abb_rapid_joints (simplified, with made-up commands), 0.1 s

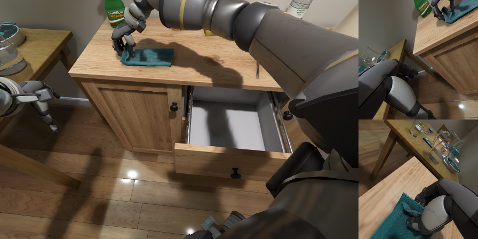R joints 106 42 -69 66 92 -58 -30, 827 -228 827, 0 0 -100, 68 73 0, 23, tips 13 21 104, 19 57 106, 3 57 106, -12 58 103, -25 60 93. L joints 86 29 -51 118 34 -92 44, 678 40 869, 4 -1 -100, -95 30 -4, 81, tips 13 10 103, 18 -89 104, 3 -89 105, -11 -90 102, -24 -88 86. Torso joints 114. Camera 305 -45 1185, 43 -35 -83, -63 -77 0
T_ROB_R: MoveAbsJ [105.7,41.6,-69.1,66.2,91.5,-58.2,-30.1], v10, fine, tool0;
T_ROB_R: g_MoveTo 22.9;
T_ROB_R: Set_thumb [12.9,21.1,104.4];
T_ROB_R: Set_index [18.6,56.5,106.3];
T_ROB_R: Set_middle [3.4,56.7,105.8];
T_ROB_R: Set_ring [-11.8,58.0,103.5];
T_ROB_R: Set_little [-24.8,59.9,92.8];
T_ROB_L: MoveAbsJ [85.7,28.6,-51.0,117.6,34.5,-92.1,44.3], v10, fine, tool0;
T_ROB_L: g_MoveTo 80.6;
T_ROB_L: Set_thumb [12.6,10.3,103.3];
T_ROB_L: Set_index [17.7,-89.0,104.3];
T_ROB_L: Set_middle [3.4,-89.5,105.3];
T_ROB_L: Set_ring [-10.6,-90.1,102.1];
T_ROB_L: Set_little [-23.6,-87.9,85.7];
Set_torso [113.6];

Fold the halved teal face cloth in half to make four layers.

T_ROB_R: MoveAbsJ [106.2,41.0,-69.1,65.6,91.4,-58.5,-29.9], v30, fine, tool0;
T_ROB_R: g_MoveTo 36.9;
T_ROB_R: Set_thumb [12.9,15.1,104.4];
T_ROB_R: Set_index [17.6,62.6,105.3];
T_ROB_R: Set_middle [3.9,63.2,104.9];
T_ROB_R: Set_ring [-10.8,63.0,102.5];
T_ROB_R: Set_little [-22.8,64.9,91.8];
